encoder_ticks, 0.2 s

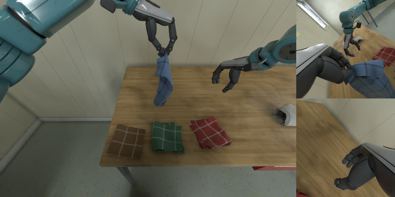R joints 110 67 -80 112 -105 72 -143, 564 -300 953, 0 0 -100, 99 17 0, 44, tips 15 17 124, 21 76 125, 4 77 125. L joints 118 15 -72 68 116 -70 -26, 564 -49 1091, 2 -21 -98, -10 97 -21, 0, tips 17 -45 122, 24 -58 125, 5 -58 125. Torso joints 172. Base. Head 0 45. Camera 211 0 1226, 71 0 -71, 0 -100 0
3294,2813,1139,3325,858,2872,423,44,15,17,124,21,76,125,4,77,125,3388,2214,1232,2824,3370,1249,1747,0,17,-45,122,24,-58,125,5,-58,125,172,0,0,2048,2048,2559

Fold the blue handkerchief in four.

3294,2815,1139,3326,859,2872,422,44,15,17,124,21,76,125,4,77,126,3380,2187,1233,2813,3370,1253,1735,0,20,-73,106,19,-36,114,5,-45,119,172,0,0,2048,2048,2559
